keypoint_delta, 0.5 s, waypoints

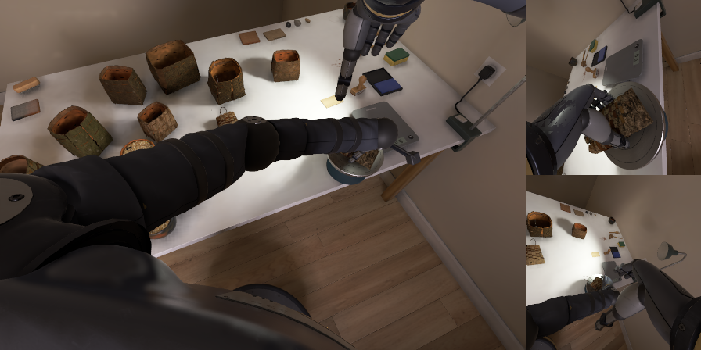R 136 253 339, 0 100 0, 40 0 92, 96, tips 15 -12 123, 21 106 124, 4 106 125, -13 107 122, -28 104 102. L 299 636 467, -17 98 11, -54 0 -84, 77, tips 15 2 125, 20 -91 128, 4 -88 126, -13 -88 121, -27 -90 109. Camera 753, 0 86 50, 100 0 0

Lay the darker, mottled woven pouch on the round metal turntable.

R500500500 L500500500498501497503501505t500501500i500498500m500498500r500498500l500498499
